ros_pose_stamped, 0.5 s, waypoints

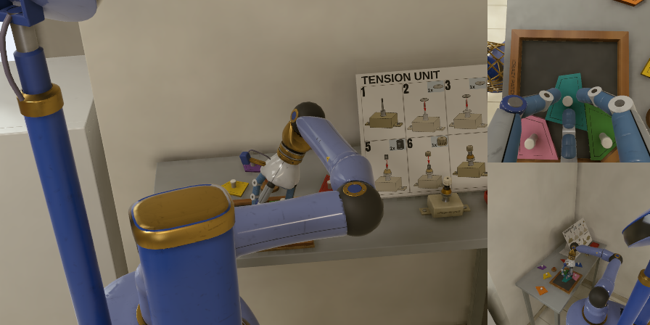R 329 -256 44, 10 43 -90, 74 -63 -23, 24, tips 0 -20 147, 17 10 147, -18 10 147. Camera -951 113 994, 82 -22 -52, -29 -95 -7
pose: {position: {x: 0.3288, y: -0.2556, z: 0.0440}, orientation: {x: -0.894, y: -0.385, z: -0.134, w: 0.185}}
gripper: {position: 0.0244}
thumb: {thumb_x: 0.0000, thumb_y: -0.0202, thumb_z: 0.1466}
index: {index_x: 0.0173, index_y: 0.0101, index_z: 0.1467}
middle: {middle_x: -0.0175, middle_y: 0.0105, middle_z: 0.1470}

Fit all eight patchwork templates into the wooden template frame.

pose: {position: {x: 0.4507, y: -0.2417, z: 0.0731}, orientation: {x: -0.965, y: -0.126, z: -0.183, w: 0.142}}
gripper: {position: 0.0308}
thumb: {thumb_x: 0.0000, thumb_y: -0.0226, thumb_z: 0.1471}
index: {index_x: 0.0205, index_y: 0.0116, index_z: 0.1467}
middle: {middle_x: -0.0200, middle_y: 0.0120, middle_z: 0.1469}
